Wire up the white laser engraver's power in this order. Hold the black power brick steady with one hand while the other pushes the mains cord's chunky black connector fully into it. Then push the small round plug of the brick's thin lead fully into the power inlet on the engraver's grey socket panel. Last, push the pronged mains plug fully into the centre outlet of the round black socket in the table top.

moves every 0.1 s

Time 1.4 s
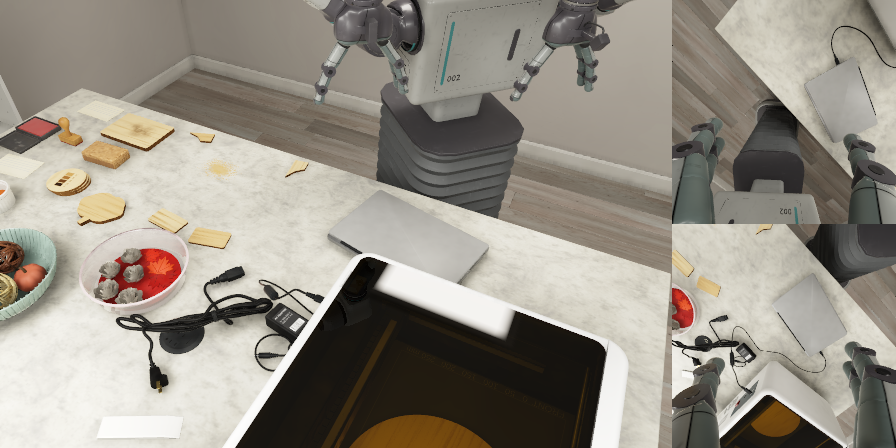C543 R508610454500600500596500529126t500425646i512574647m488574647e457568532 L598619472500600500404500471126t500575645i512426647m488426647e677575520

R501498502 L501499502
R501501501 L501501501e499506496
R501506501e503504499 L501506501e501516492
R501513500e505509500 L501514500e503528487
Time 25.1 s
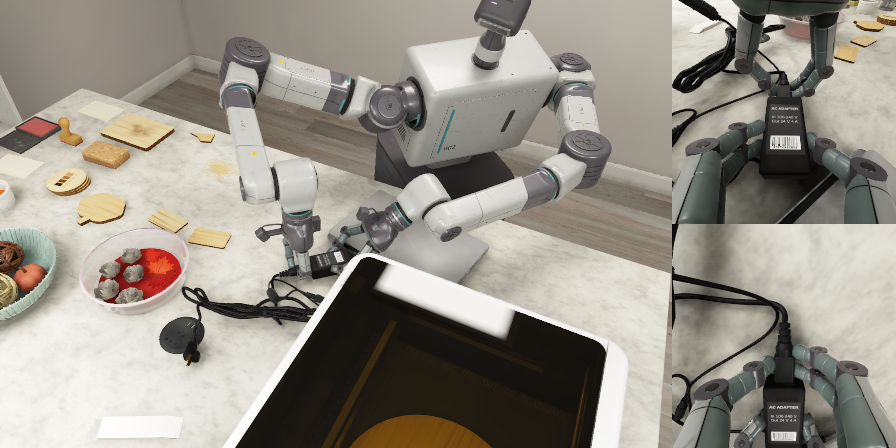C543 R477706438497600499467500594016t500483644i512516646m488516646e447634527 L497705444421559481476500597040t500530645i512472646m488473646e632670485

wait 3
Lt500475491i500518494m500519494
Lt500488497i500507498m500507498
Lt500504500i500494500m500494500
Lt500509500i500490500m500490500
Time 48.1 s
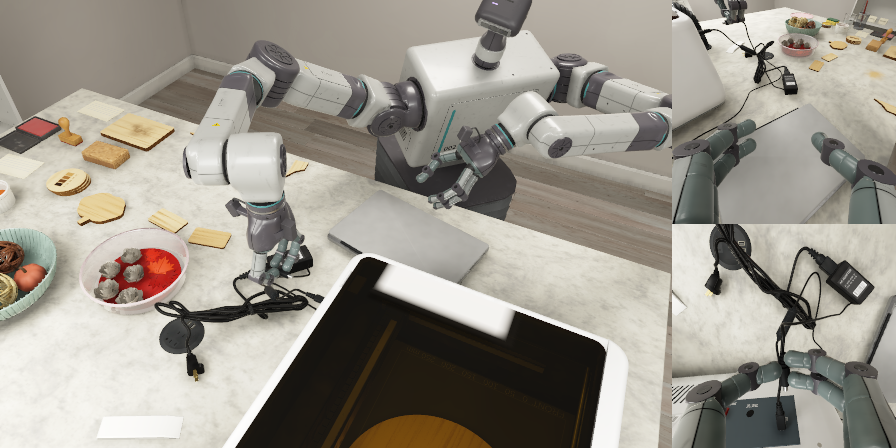C543 R471666399504600501550497587003t500489630i512508631m488511631e464621493 L545668458421559480476500597060t500539645i512462646m488462647e681650491

R491494475502500499500
R493496475
R497498476501500499500
R500499478502500499500
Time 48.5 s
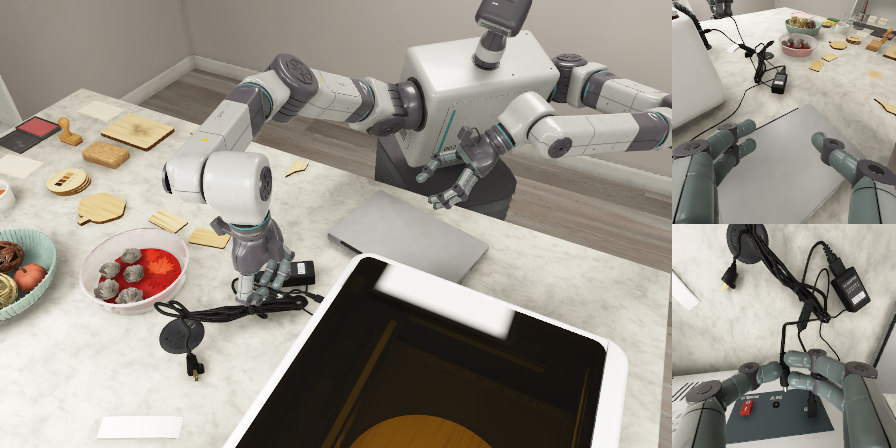C543 R468665388506600504550493586003t500489630i512508631m488511631e473622481 L545668458421559480476500597060t500539645i512462646m488462647e681649491

R503502479502500499500
R505503479502500499500
R507505482502500499500
R510507487503500499500
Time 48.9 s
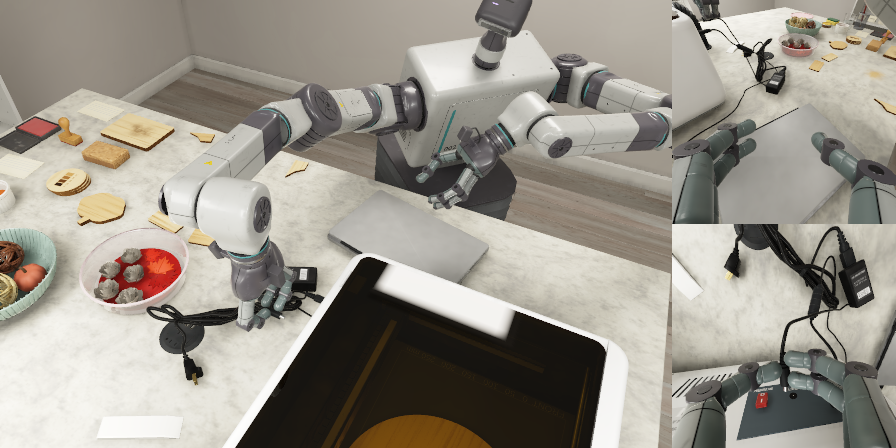C543 R470667379508599508550489586003t500489630i512508631m488511631e484630467 L545668458421559480476500597060t500539645i512462646m488462647e681649491

R514510495504500498500
R517512500505499497500
R517512504505500497500
R517512506505500497500
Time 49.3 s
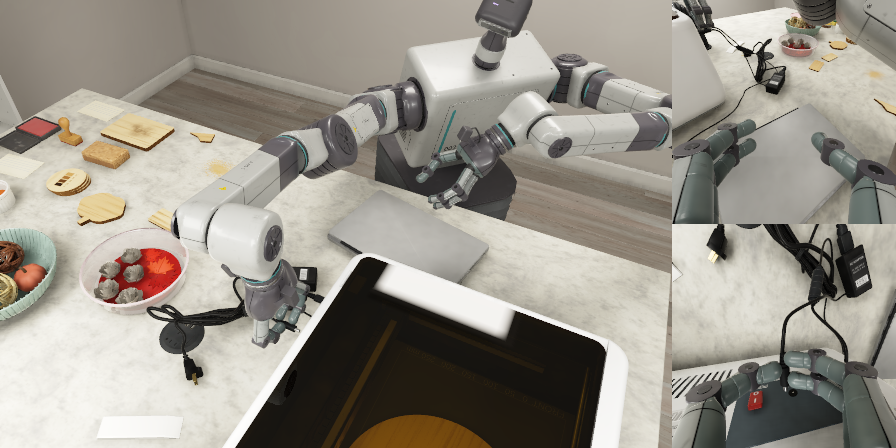C543 R476672377512598515549481585003t500489630i512508631m488511631e491640458 L545668458421559480476500597060t500539645i512462646m488462647e681649491

R514509507504500498500e504507497
R510506507503500499500e504507496
R506503506502500499500e504507495
Re503507496
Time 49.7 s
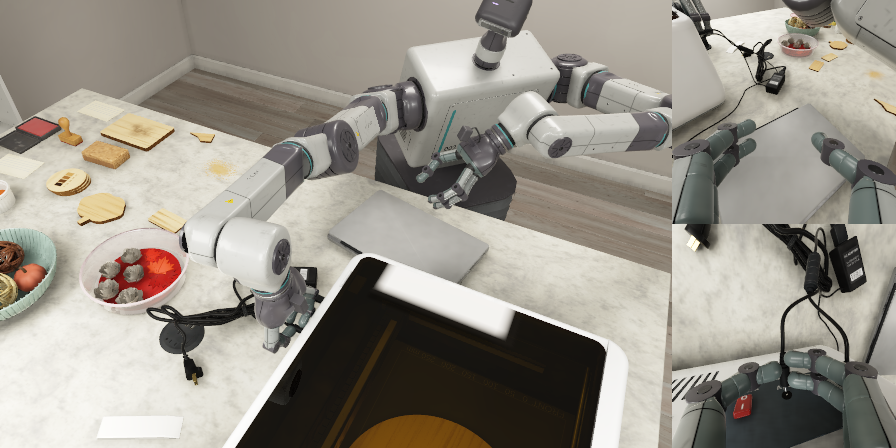C543 R479675378514597520549476584003t500489630i512508631m488511631e492641457 L545668458421559481476500597060t500539645i512462646m488462647e681649491

Re502505497
Re500503499
Re500503500
R502499505e501505499
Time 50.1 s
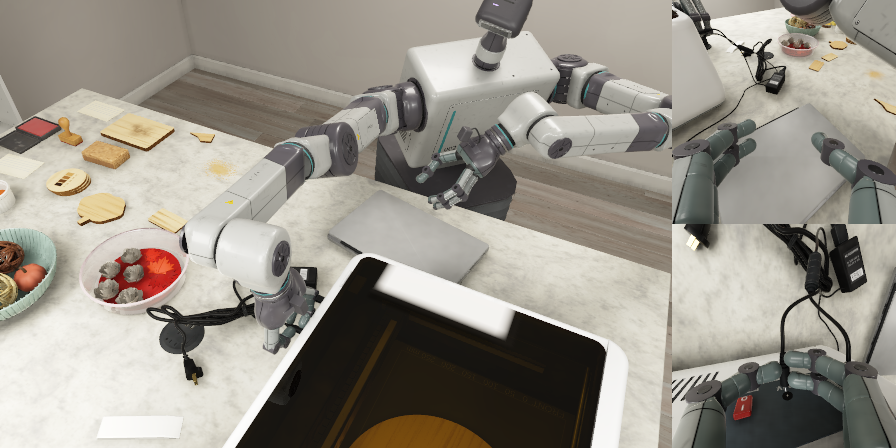C543 R479675378514597520549476584003t500489630i512508631m488511631e492642457 L545668458421559481476500597060t500539645i512462646m488462647e681650491

Re502504497
Re502504497
Re501503498
Re501502498
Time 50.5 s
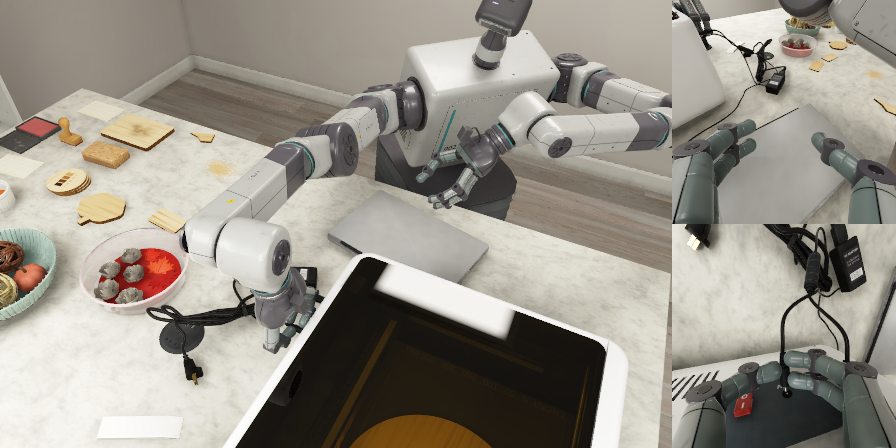C543 R479675378514597519549476584003t500489630i512508631m488511631e493642457 L545668458421559480476500597060t500539645i512462646m488462647e681649491

Re501504498
Re502504497
Re501504498
Re501503498
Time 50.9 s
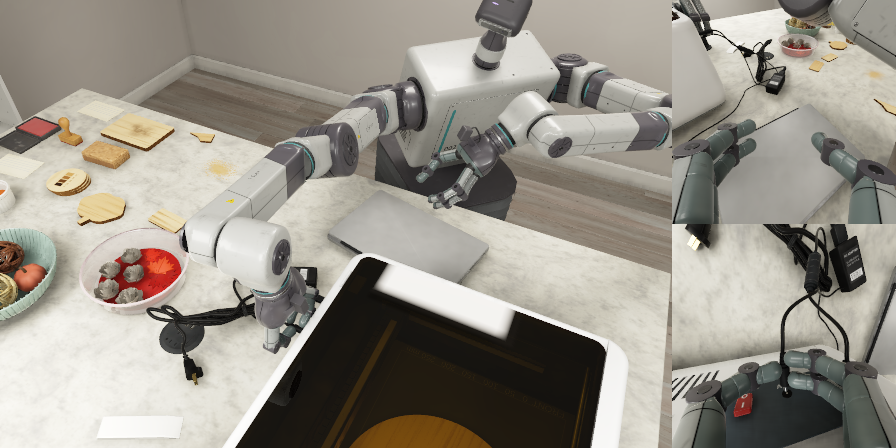C543 R479675378514597519549476584003t500489630i512508631m488511631e493642457 L545668458421559480476500597060t500539645i512462646m488462647e681649491

Re501504498
Re501502498
Re502504497
Re501505498
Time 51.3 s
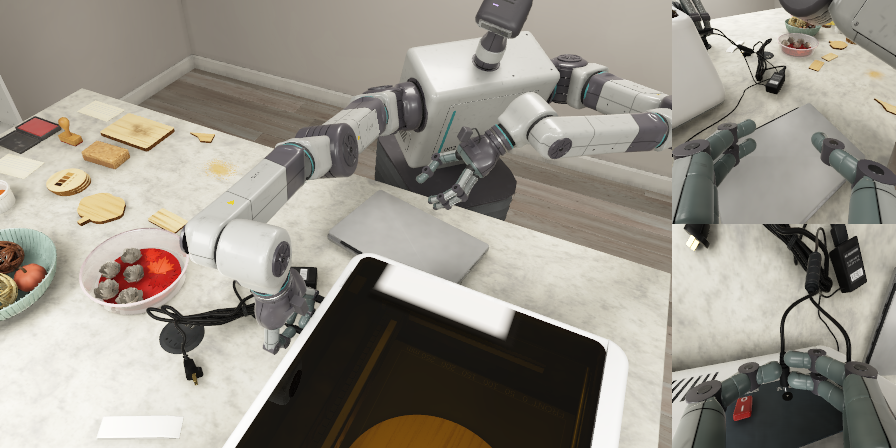C543 R479675378514597520549476584003t500489630i512508631m488511631e493642457 L545668458421559481476500597060t500539645i512462646m488462647e681650491

Re501503499
Re501504498
Re501505498
hold
